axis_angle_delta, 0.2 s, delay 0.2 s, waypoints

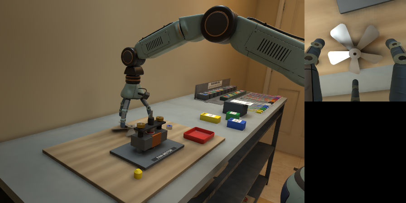R 643 46 62, -1 -1 -100, 67 75 -1, 142, tips 0 -80 147, 69 40 147, -70 41 147. Base. Camera 44 697 353, 59 -77 -24, -78 -62 7

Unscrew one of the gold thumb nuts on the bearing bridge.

position: -1.3 0.4 1.4; rotation: -0.01 -0.02 -1.00 19.0; gripper: 12.2; thumb: 0.0 1.3 0.0; index: -1.0 -0.5 0.0; middle: 0.9 -0.5 0.0
base: 0.0 0.0 0.0
